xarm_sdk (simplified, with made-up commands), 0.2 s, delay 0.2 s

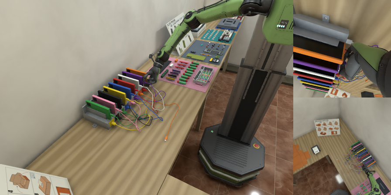R 311 -666 91, 94 -33 -12, -8 14 -99, 2, tips 15 36 106, 18 61 107, 6 45 63, -10 44 56. Base. Camera 1198 -167 789, -69 -37 -63, -46 89 -2
arm.set_servo_cartesian([310.9, -666.2, 91.0, -97.0, 6.1, -109.9])
arm.set_gripper_position(21)
arm.move_thumb(15.3, 35.5, 105.8)
arm.move_index(18.2, 61.0, 107.3)
arm.move_middle(6.2, 44.9, 62.5)
arm.move_ring(-9.9, 43.6, 55.6)
base.move(0.0, 0.0, 0.0)

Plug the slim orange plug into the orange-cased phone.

arm.set_servo_cartesian([295.3, -650.6, 94.8, -100.6, 10.0, -105.0])
arm.set_gripper_position(105)
arm.move_thumb(16.8, 27.8, 106.9)
arm.move_index(17.2, 66.0, 107.2)
arm.move_middle(6.2, 43.2, 70.9)
arm.move_ring(-9.8, 42.0, 61.9)
